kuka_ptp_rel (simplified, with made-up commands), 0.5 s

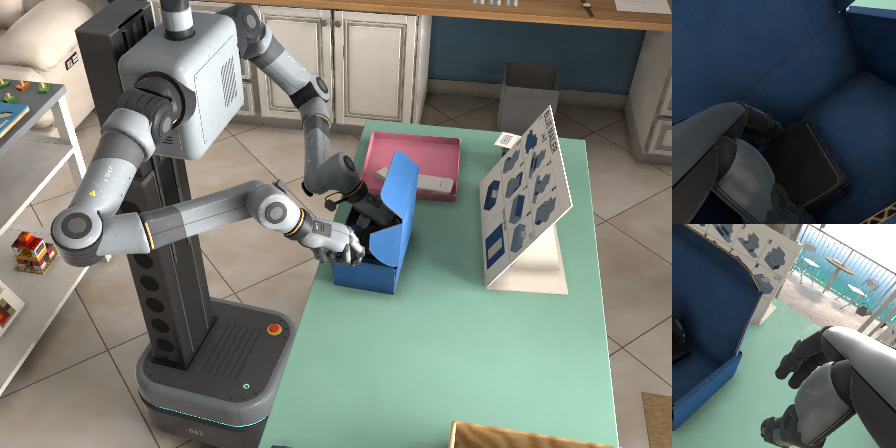R joints -9 72 -8 136 50 -49 39, 482 -246 972, 4 22 -97, 97 22 10, 44, tips 16 17 124, 26 77 125, 6 77 124, -13 40 67. L joints 28 30 -67 103 0 -75 80, 506 16 799, 1 -1 -100, -100 -3 -1, 83, tips 17 1 124, 28 -99 125, 6 -99 125, -14 -43 56. Torso joints 691. Base. Camera 822 -1305 1985, -24 73 -64, 96 29 -2

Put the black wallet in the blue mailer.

R: GRIP(43.5)
L: PTP_REL {A1 0.02, A2 0.04, A3 0.07, A4 0.15, A5 0.05, A6 -0.12, A7 -0.06}
L: GRIP(90.2)
L: SET_thumb({thumb_x -1.3, thumb_y 24.0, thumb_z -0.6})
L: SET_index({index_x 0.5, index_y -10.6, index_z -1.5})
L: SET_middle({middle_x 0.0, middle_y -14.0, middle_z 0.2})
